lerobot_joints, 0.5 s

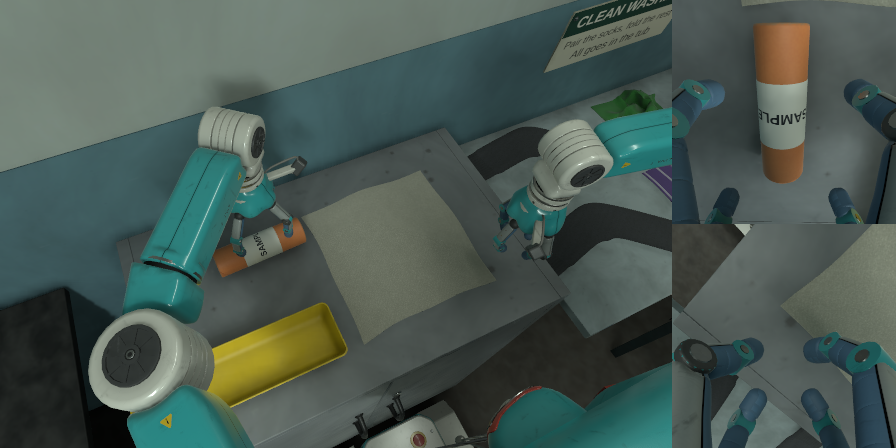R joints 79 60 -72 121 -86 87 -104, 373 -197 115, -4 1 -100, 100 2 -4, 41, tips 0 -28 123, 27 0 123, 0 27 123, -27 0 123. L joints 80 34 -61 60 -99 95 -93, 584 193 115, -1 0 -100, -68 -73 1, 103, tips 0 59 123, 58 0 123, 0 -58 123, -58 0 123. Torso joints 497. Camera 176 240 771, 46 -22 -86, -41 -91 2
{"right_j1.pos": 78.8, "right_j2.pos": 59.9, "right_j3.pos": -71.8, "right_j4.pos": 120.9, "right_j5.pos": -86.2, "right_j6.pos": 86.6, "right_j7.pos": -104.0, "right_grip.pos": 33, "right_thumb_x.pos": 0.0, "right_thumb_y.pos": -27.6, "right_thumb_z.pos": 123.0, "right_index_x.pos": 26.8, "right_index_y.pos": 0.0, "right_index_z.pos": 123.3, "right_middle_x.pos": 0.0, "right_middle_y.pos": 26.9, "right_middle_z.pos": 123.2, "right_ring_x.pos": -26.8, "right_ring_y.pos": 0.0, "right_ring_z.pos": 123.2, "left_j1.pos": 79.6, "left_j2.pos": 34.3, "left_j3.pos": -61.2, "left_j4.pos": 60.0, "left_j5.pos": -98.6, "left_j6.pos": 95.5, "left_j7.pos": -93.3, "left_grip.pos": 82, "left_thumb_x.pos": 0.0, "left_thumb_y.pos": 58.7, "left_thumb_z.pos": 123.2, "left_index_x.pos": 58.2, "left_index_y.pos": 0.0, "left_index_z.pos": 123.0, "left_middle_x.pos": 0.0, "left_middle_y.pos": -58.2, "left_middle_z.pos": 123.1, "left_ring_x.pos": -58.2, "left_ring_y.pos": 0.0, "left_ring_z.pos": 123.0, "t1.pos": 496.8}

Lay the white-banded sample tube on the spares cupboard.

{"right_j1.pos": 78.9, "right_j2.pos": 59.9, "right_j3.pos": -71.8, "right_j4.pos": 120.9, "right_j5.pos": -86.2, "right_j6.pos": 86.6, "right_j7.pos": -104.0, "right_grip.pos": 33, "right_thumb_x.pos": 0.0, "right_thumb_y.pos": -27.8, "right_thumb_z.pos": 123.1, "right_index_x.pos": 27.3, "right_index_y.pos": 0.0, "right_index_z.pos": 123.4, "right_middle_x.pos": 0.0, "right_middle_y.pos": 27.5, "right_middle_z.pos": 123.4, "right_ring_x.pos": -27.4, "right_ring_y.pos": 0.0, "right_ring_z.pos": 123.4, "left_j1.pos": 78.0, "left_j2.pos": 34.0, "left_j3.pos": -61.9, "left_j4.pos": 59.9, "left_j5.pos": -99.4, "left_j6.pos": 93.6, "left_j7.pos": -93.5, "left_grip.pos": 83, "left_thumb_x.pos": 0.0, "left_thumb_y.pos": 58.9, "left_thumb_z.pos": 122.7, "left_index_x.pos": 58.6, "left_index_y.pos": 0.0, "left_index_z.pos": 123.0, "left_middle_x.pos": 0.0, "left_middle_y.pos": -58.6, "left_middle_z.pos": 123.0, "left_ring_x.pos": -58.6, "left_ring_y.pos": 0.0, "left_ring_z.pos": 123.0, "t1.pos": 496.8}
